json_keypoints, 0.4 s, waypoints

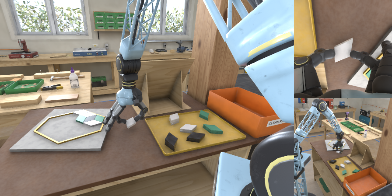R 562 -337 927, 0 0 -100, 67 74 0, 38, tips 0 -33 158, 30 110 168, 0 29 160, -30 113 166. Base. Camera 197 210 1329, 41 -82 -39, -89 -45 1
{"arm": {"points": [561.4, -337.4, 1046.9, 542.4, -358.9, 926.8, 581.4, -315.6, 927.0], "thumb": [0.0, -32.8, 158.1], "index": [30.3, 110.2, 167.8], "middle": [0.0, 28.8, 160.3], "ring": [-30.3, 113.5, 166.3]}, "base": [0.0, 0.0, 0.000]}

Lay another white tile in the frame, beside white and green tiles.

{"arm": {"points": [671.9, -301.9, 1046.7, 652.2, -310.4, 926.6, 692.2, -293.8, 926.7], "thumb": [0.0, -31.2, 157.0], "index": [30.3, 110.1, 167.9], "middle": [0.0, 26.1, 159.1], "ring": [-30.3, 113.4, 166.3]}, "base": [0.3, 0.0, 0.000]}
